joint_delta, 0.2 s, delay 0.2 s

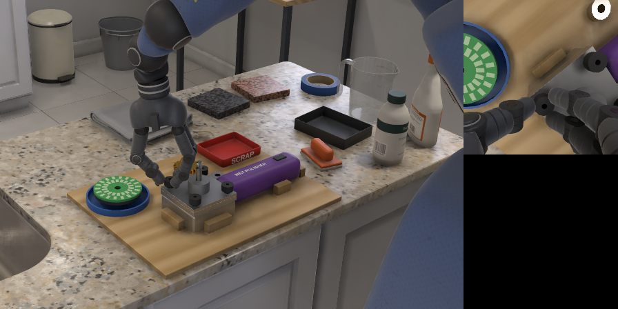R joints 140 -1 -138 100 -40 48 -40, 709 62 1013, -10 -10 -99, -68 -72 14, 13, tips 0 -18 177, 15 18 178, -15 17 178. Torso joints 565. Base. Camera -369 880 1784, 65 -60 -47, -66 -75 4

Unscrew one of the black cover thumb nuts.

R541458430512632519067487t500503499i500492498m500496499 B500500500
